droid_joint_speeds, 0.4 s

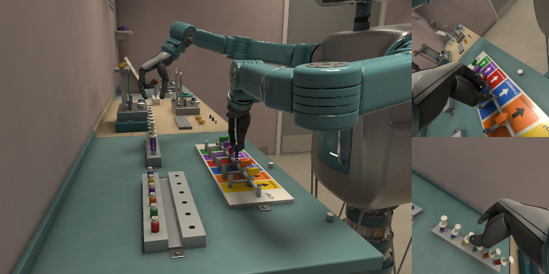R joints 108 45 -86 87 81 -63 45, 632 -195 194, -2 24 -97, 100 10 0, 21, tips 15 22 124, 15 72 125, 6 44 74. L joints 94 32 -87 117 85 -55 0, 401 -3 82, 0 0 -100, -10 100 0, 6, tips 16 -36 124, 24 -58 126, 6 -56 125. Torso joints 250. Base. Camera 573 833 335, -10 -96 -26, -99 10 0

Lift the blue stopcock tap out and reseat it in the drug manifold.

[0.00, 0.00, 0.00, 0.00, 0.00, 0.00, 0.00, 0.78, 0.000, 0.000, 0.000, 0.000, 0.000, 0.000, 0.000, 0.000, 0.000, 0.01, 0.01, 0.01, 0.00, 0.02, -0.01, 0.00, 1.00, 0.000, 0.003, 0.002, 0.000, -0.004, 0.000, 0.001, -0.003, 0.002, 0.000, 0.000, 0.000, 0.000]
